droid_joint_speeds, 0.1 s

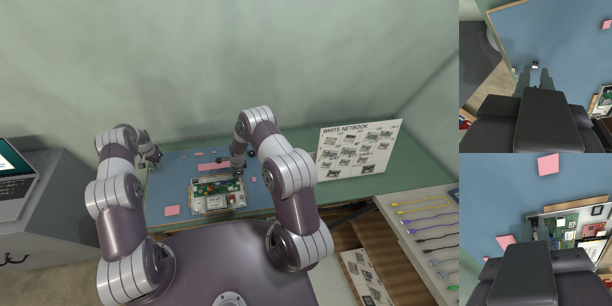R joints -10 47 33 84 0 16 101, 444 -117 38, 1 0 -100, -100 1 -1, 13. L joints 12 66 14 59 0 40 -34, 558 291 56, 0 0 -100, -39 -92 0, 24. Torso joints 826. Base. Camera 12 -10 852, 57 -9 -81, -16 -99 0

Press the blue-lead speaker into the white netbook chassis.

[0.00, -0.12, -0.01, 0.09, -0.01, 0.04, 0.01, 1.00, 0.00, -0.02, 0.01, 0.02, 0.00, -0.01, 0.00, 0.75, -0.001, 0.000, 0.000, 0.00]
